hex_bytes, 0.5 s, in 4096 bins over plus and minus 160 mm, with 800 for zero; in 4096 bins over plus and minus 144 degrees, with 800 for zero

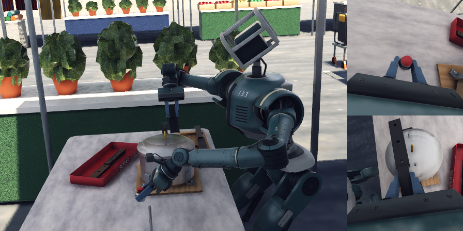R -32 554 1787, 3 82 -56, -100 0 -5, 27. L -151 713 1386, -74 67 7, 9 0 100, 31. Base. Camera 793, -1 30 96, 100 5 0

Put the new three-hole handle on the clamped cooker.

79F9B18987FB805804FFF800800800800800800FFC800800800
